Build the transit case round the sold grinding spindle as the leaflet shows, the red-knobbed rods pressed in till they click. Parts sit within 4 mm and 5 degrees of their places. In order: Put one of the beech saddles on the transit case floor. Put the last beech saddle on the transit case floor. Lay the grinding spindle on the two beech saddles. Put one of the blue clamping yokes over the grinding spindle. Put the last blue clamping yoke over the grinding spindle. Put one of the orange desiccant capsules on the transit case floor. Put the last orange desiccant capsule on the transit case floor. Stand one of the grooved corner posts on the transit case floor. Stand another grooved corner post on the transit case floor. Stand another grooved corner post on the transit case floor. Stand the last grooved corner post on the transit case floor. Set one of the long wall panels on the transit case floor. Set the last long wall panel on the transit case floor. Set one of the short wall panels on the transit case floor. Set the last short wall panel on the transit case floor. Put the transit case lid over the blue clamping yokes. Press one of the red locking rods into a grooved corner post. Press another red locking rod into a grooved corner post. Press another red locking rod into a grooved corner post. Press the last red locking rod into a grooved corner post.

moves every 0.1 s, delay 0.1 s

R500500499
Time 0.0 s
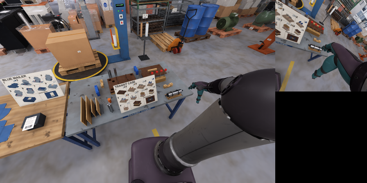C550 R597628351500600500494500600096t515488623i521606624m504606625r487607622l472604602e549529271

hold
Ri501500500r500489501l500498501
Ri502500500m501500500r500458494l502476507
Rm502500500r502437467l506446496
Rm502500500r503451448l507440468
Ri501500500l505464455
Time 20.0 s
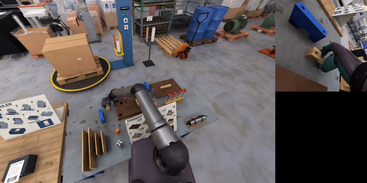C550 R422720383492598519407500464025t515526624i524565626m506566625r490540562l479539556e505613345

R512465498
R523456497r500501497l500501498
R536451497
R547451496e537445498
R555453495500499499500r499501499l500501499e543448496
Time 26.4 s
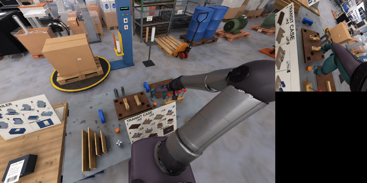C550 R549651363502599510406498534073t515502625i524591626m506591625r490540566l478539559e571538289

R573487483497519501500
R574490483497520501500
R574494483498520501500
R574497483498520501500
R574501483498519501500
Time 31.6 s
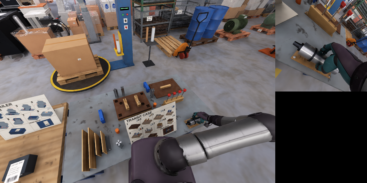C550 R639715343500600500464500593042t515519625i525576626m506576625r490540561l479539555e619589284

R499446500i497474493r500501497l500501498
R495428500e476448499
R492423501e471445499
R487422503t505545481r499501499l500501499e467445500
R482425504e465449499
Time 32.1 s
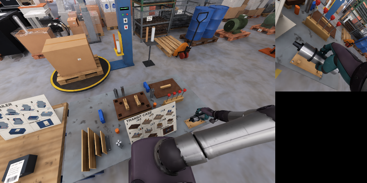C550 R637693343500600500464500593042t515518625i525575626m506576625r490541557l479540552e612574282

R476429506e462451499
R471431507r500501499l500501499e459454498
R464435509e456457498
R462441509e456462498
R470458506e468474499
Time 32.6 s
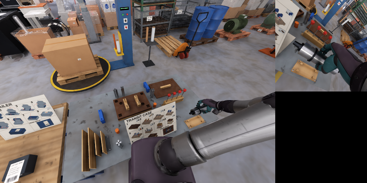C550 R627667346500600500464500593042t515519625i525575626m506576625r490542556l478542551e597553281

R483475503e483487499
Re494496501
hold
hold
hold
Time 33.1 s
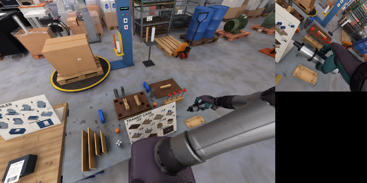C550 R621660348500600500464500593042t515519625i525576626m506576625r490542556l478542551e589547280

R481480503
R464468508
R446460513
R439462515
R436468516
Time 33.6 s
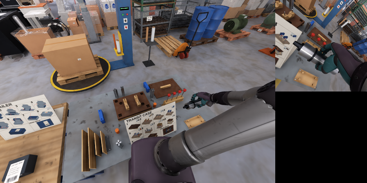C550 R610652351500600500464500593042t515518625i525575626m506576625r490542556l478542551e581541279

R436474516
R435480516
R434484516
R433488516
R432492517
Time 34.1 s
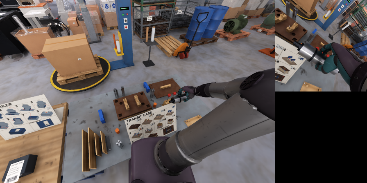C550 R584645358500600500464500593042t515519625i525575626m506576625r490542556l478542551e565534278

R432496517
R433499517
R434502516
R434504516
R435507516
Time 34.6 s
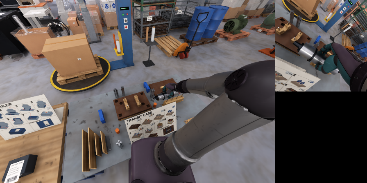C550 R556647365500600499464501593042t515518625i525575626m506576625r490542556l478542551e558532279

R435510516
R436513516
R436515516
R438518516
R439520515
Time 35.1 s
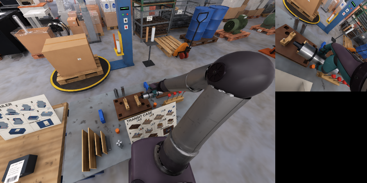C550 R529654372500600499464501593042t515518625i525575626m506576625r490542556l478542551e555534291

R440524514
R442526514e474523547
R444530514e477527548
R447533513e478532549
R451538512e477538549
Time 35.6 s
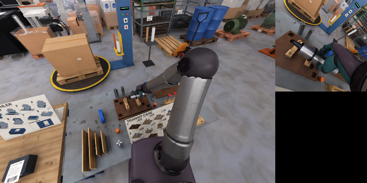C550 R504667379500600499464501593042t515518625i525575626m506576625r490542556l478542551e546542310

R455542510e479541548
R465543508e485545546
R475542505e491545541
R486535503e497538531
R494525501e501530522
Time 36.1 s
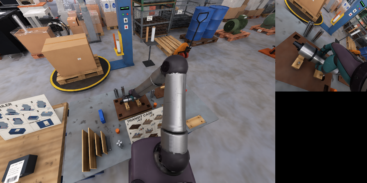C551 R488687383501600499464501593042t516518625i525575626m506576625r490542556l478542551e539558330

R499512500e501519512
Re500508505
hold
hold
hold
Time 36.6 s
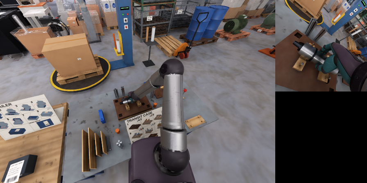C551 R487694383500600500464500593042t516518625i525575626m506576625r490542556l478542551e540567336

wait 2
R503494498
hold
R504494498
hold
R502493499
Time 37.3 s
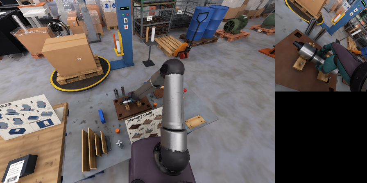C551 R487694383500600500464500593042t516518625i525575626m506576625r490542556l478542551e541567336

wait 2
R502498500501499499500
R502502502501498498500
R502504502
R502501501
R501500499
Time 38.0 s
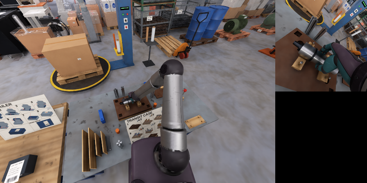C551 R488696384502600500463500593042t516519625i525575626m506576625r490542556l478542551e541568337

R501499498
R501501499
R501502499
R502503499
R501503499
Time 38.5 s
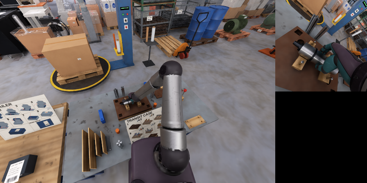C551 R488699384502600500462500593042t516518625i525575626m506576625r490542556l478542551e541571339

R501500499
hold
R501495498
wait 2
R501500499t503535489i497480495m500483494
R501499499t501513498i499493499m500494499
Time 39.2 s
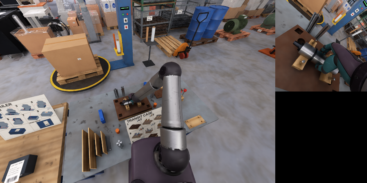C550 R488701384502600501463500593042t516518625i525575626m506575625r490542556l478542551e541573340

Rt500499500i500501500m500501500
R502498499t500497500i501503500m500503500
R502491498t500496500i501505500m500505500
R501481498t500489499i500512500m500512500r500500503l501498502
R498468497500498500500t500491499i499507500m500508500r500499504l500499503
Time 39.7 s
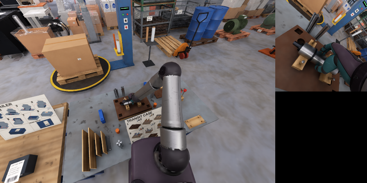C550 R488700385502600501463500593050t516514625i525579626m506579626r490542556l478542551e541573340

R494458495500495500500t500496499i499502499m500502499r500500505l500499504
R481458489500487500500t500501500r500500504l500499503
R469464483500479500500t500503501m500498500r500500504l501498504
R459474478500473500500r500500502
R454483477500469500500r500500502l501499503
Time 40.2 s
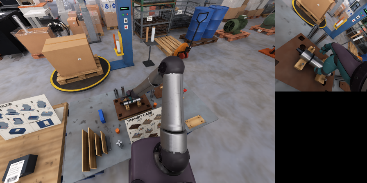C550 R481685381502600501448500586061t515508624i524585625m506584625r490542563l478539557e535558330

R452491476499468500500
R452496476499468501500r500499501
R452500475499468501500r500499501
R452502475500467501500
R452504475500467501500r500499501
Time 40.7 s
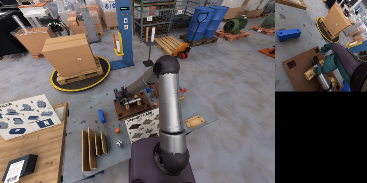C550 R463682373501600501418501558060t516509625i524585625m506584625r490541565l479538559e531559330

R452506475499467501500
R452508476499468500500e472521509
R451510476499468500500e468523508
R451512475500468501500e465526508
R452515475500468501500e465531509
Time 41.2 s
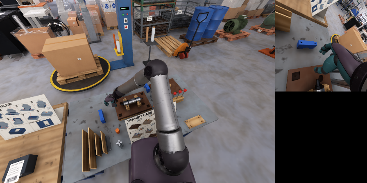C550 R442685363501600501401501514060t516509625i524585625m506584625r490540566l479538559e521566334

R454518476499469501500
R455521477499470500500
R460525480499473500500
R467527483500477500500
R478526488500484501500
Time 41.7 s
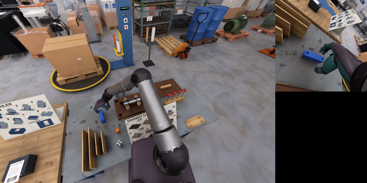C550 R423693353501600500405501470060t516509625i524585625m506584625r490540566l479538559e506581337

R488522492
R496514496
R499507498500499500500
hold
hold
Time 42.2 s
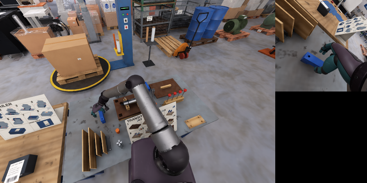C550 R417702350500600500410500456060t516509625i524585625m506584625r490540566l479538559e500591338

hold
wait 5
R501501502501500501500t499503499i500494500m500495500
R502504505
R503509504t500504500i500494500m500495500
R502513502t500505500i500495500m500495500
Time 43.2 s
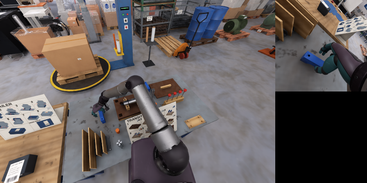C550 R417703351500600500410500456053t515512624i524579625m506580625r490540566l479538559e500592339

R502517500i500495500m500495500
R501520499t500504500i500496500m500495500
R501517499t500504500i500496500m500495500
R501513499t500504500i500496500m500495500
R501507499t500504500i500496500m500495500
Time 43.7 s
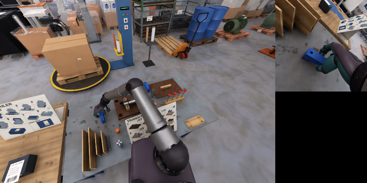C550 R417710351500600500410500456039t515518624i524572625m506572625r490540566l479538559e500597340

Rt500504500i500496500m500495500
Rt500504500i500496500m500495500
Rt500504500i500496500m501500500
Rt500504500i500496500
Rt500501500i500501500m500499500
Rt500508498i499497499m499494498r500500499l500501499
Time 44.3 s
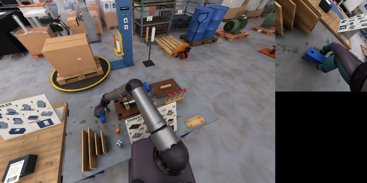C550 R417711351500600500410500456028t515524625i524567625m507568626r490540566l479538559e499599340

R501497499t501516496i499493498m499490497r500500497l500501498
R501490499t502521494i498489497m500489496l501500497
R503479500r500500497l501500497
R511466504t501521494i499489497m500489496r500500497
R522455509500501500500r500500497l500500498
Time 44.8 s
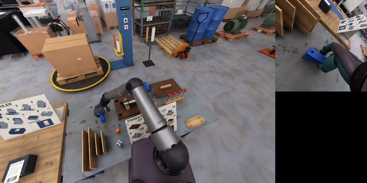C550 R417708351500600500410500456025t515526624i523566625m507565625r490540562l479539556e500597340

R536449517500502500500r500500497l500500498e530457499
R548448522500502500500e538455498
R557451525500502500500t502521494i498490497r500501497l500501498
R562455527500502500500
R564460529499502500500
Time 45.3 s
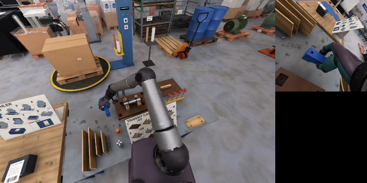C550 R434688360499600501409500459025t515525624i524565625m507565625r490540558l479540553e513580340

R566464530499503500500r500501499l500501499
R568468531
R569473530500503499500
R564483529r499501499l500501499
R556493525500502499500e528496499
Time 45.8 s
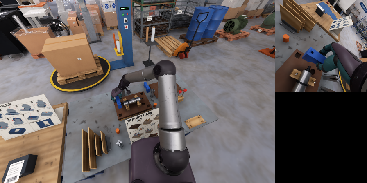C550 R461675373499600501407500462025t515525624i523565625m507565625r490542557l478541551e533569338

R539506517e517505503
R523513509500501500500e508509506
R510513503
hold
hold
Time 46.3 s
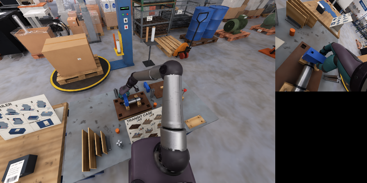C550 R473678379500600500407500464025t515525624i523565625m507565625r490542556l478542551e541570339

hold
hold
R501501500
R502504501
R502505501
R502504500
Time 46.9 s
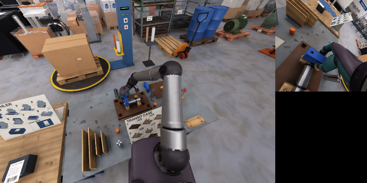C550 R474679379500600500407500464025t515525624i523565625m507565625r490542556l478542551e541571339

R501503499
R501504499
R501505499
R501505499
R501504499
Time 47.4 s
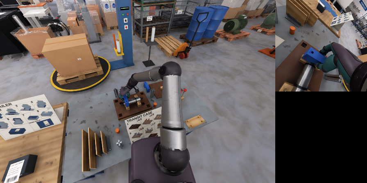C550 R474681379500600501407500464025t515525624i523565625m507565625r490542556l478542551e541572340

hold
hold
hold
hold
R501504499
R501511499
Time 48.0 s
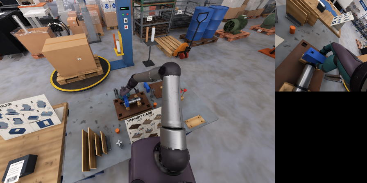C550 R474683379500600501407500464025t515525624i523565625m507565625r490542556l478542551e541573341

R501515499
R501514499
R501509499
hold
hold
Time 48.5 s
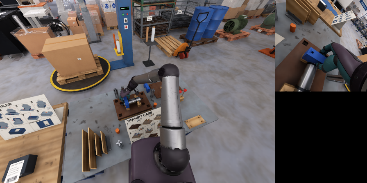C550 R474688379500600500407500464025t515525624i523565625m507565625r490542556l478542551e540577342

hold
Rt502511498i500495499m499495498
R501498499t501500500i500500501m500499500
R501491499t500498500i500502500m500502500
R502481500t500496500i500504500m500504500
R505467504t500491500i500511500m500512500r500499502l500499501
R511459511t500488500i500514500m500515500r501497503l501497503
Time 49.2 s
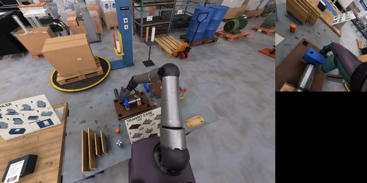C550 R474686379500600500407500464030t515522624i524568625m507567625r490542556l478542551e541575342

R523462526499501500500t500491500r500499506l500499504
R536472541499503500500t500496500r500500504l500499503
R545486552499507500500m500501500r500499503l501499505
R549496555499512500500r500500502l501499504
R547504553498519500500r500500502l501500504
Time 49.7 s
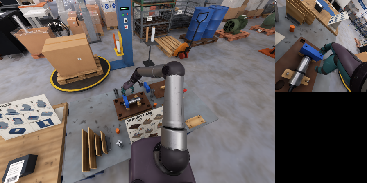C550 R483673391500600500406500467055t515511624i524582625m507582625r490540562l478539556e545572340

R544508550498525499500r500500502l500500502
R539510544498529499500r500500502
R534510539498532499500r500500502
R529510533498534500500
R526510529498535501500e505502500
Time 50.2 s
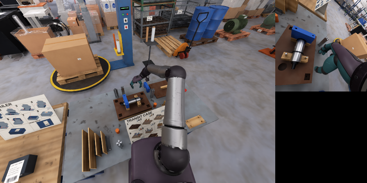C550 R500676412500600497400500501055t515511624i524582625m507582625r490540565l479539560e550580343

R523509525498536501500
R521509522498536501500
R519508520498536501500
R518509519498536501500
R517508518498536502500
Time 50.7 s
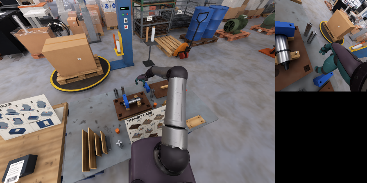C550 R509680423496600493413500550055t515511624i524582625m507582625r490540566l479539560e552580343

R515508516498535502500
R515507515499535502500
R514507514499535502500
R513507513499536502500
R512508512499536502500
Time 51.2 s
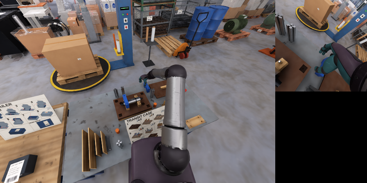C550 R516684430490599494449500586055t515511624i524582625m507582625r490540566l479539560e548578343

R512508511500536502500
R512508511500536502500
R511508510500536503500
R511508510500536503500
R510508509501536502500
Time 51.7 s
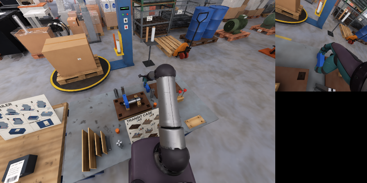C550 R520687436484599499499501600055t515511624i524582625m507582625r490540566l479539560e533577343

R510508509501535502500
R509507509502535502500
R508507509502536502500
R507507509502536502500
R506507509502536501500
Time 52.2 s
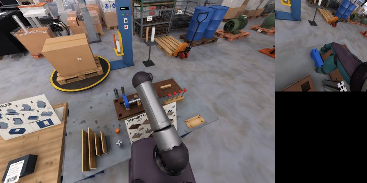C550 R525692440482598510553501585055t515511624i524582625m507582625r490540566l479539560e499594339

R506509508502535501500
R506511507503534501500
R506513505503532501500
R505514504502528500500
R504515503502521500500
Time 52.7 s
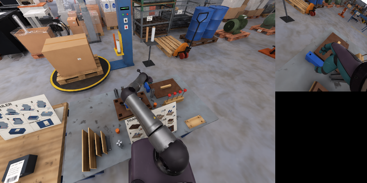C550 R528695444486597520584500554055t515511624i524582625m507582625r490540566l479539560e490615336

R504515502501514500500
R503511500501508501500
hold
hold
hold
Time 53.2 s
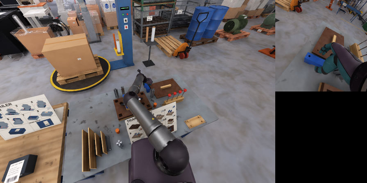C550 R529701445491597524593500536055t515511624i524582625m507582625r490540566l479539560e492625337

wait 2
R502507500t500505500i500495500m500495500
R503515500e506516501
R504522500t500505500i500495500m500495500e508520501
R503523500t500504500i500495500m500495500
R501518499t500504500i500495500m500495500
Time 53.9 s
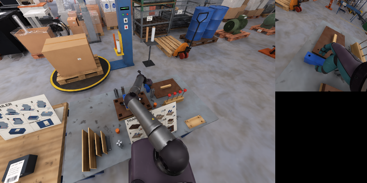C550 R529705446491597524594500535046t515516625i524577625m507577625r490540566l479539560e493628338

R501513499t500504500i500495500m500495500
Rt500504500i500495500m500495500
Rt500504500i500495500m500495500
R501500499t500505500i500495500m500494500
Rt500505500i500495500m500494500
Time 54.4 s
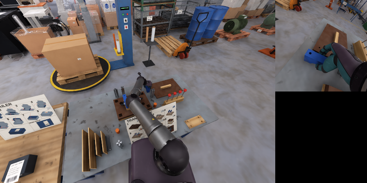C550 R529710446491597524594500535032t515522625i524569625m507569626r490540566l479539560e495632338

Rt500505500i500500499m500494500
Rt500505499i500498500m500498499
Rt501514496i499494498m499494497r500501498l500501498
R500498499t501521493i499490497m499490495r500500497l501500497
R501491499500499500500t502521494i499489497r500500497l501501497
R500481498500497500500t502521494m500489496r500500497l501501497
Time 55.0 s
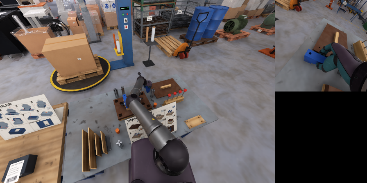C550 R529710446491597524593500535025t515526624i524566625m506566625r490540564l479539558e495632338

R499471494500491500500i498489497r500500497
R497465489500484500500r500500497l500500498
R494465484500476500500r500500497l500500498
R493467481500471500500
R493471478500467500500r500501497l500501498
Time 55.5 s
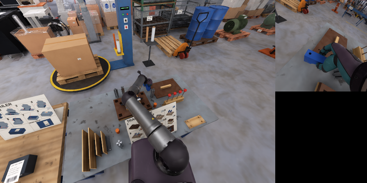C550 R528700443487597522587500550025t515526624i523565625m507565625r490540560l479540554e489619336

R492474477500466500500
R492476476500465500500
R491477477500464499500r499501499l500501499
R489476478500464499500
R488476481501465500500
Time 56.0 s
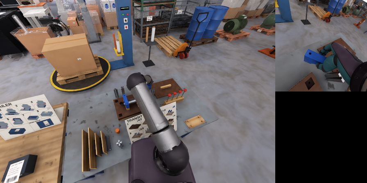C550 R525691434478597513554501584025t515526624i523565625m507565625r490541557l478541552e505583338

R491480487501475500500r500502499
R496487493501485501500
hold
hold
hold
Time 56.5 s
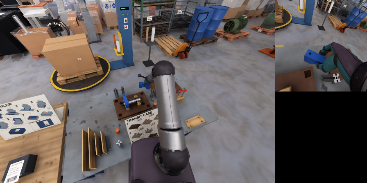C550 R521684429475597506525500597025t515526624i523565625m507565625r490543556l478542551e532570338

hold
R498494492500489500500
R494488486500478500500
R492483481500469500500
R491481479500465501500
